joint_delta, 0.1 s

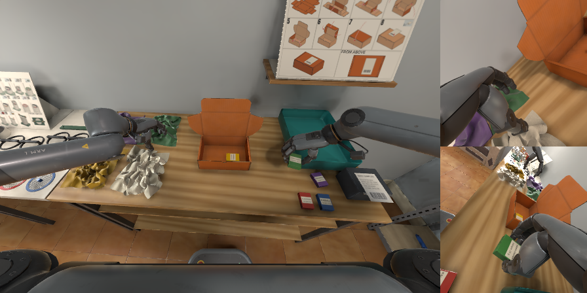R joints 43 103 -54 124 125 -47 -52, 447 -283 937, -3 -1 -100, 30 95 -2, 39, tips 17 17 123, 26 73 124, 6 72 125, -15 72 121. L joints 40 97 -59 132 46 -37 55, 534 259 955, 9 -2 -100, -95 28 -9, 70, tips 16 -4 124, 27 -90 125, 6 -90 125, -16 -91 121. Torso joints 648. Base. Head 0 50. Camera 127 0 1398, 64 0 -77, 0 -100 0

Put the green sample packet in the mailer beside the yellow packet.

R512456474574269593823486t500513498i499493499m500495499r500498499 L500501500501499500501500t500501500i500500500m500500500r500500500 B500500500
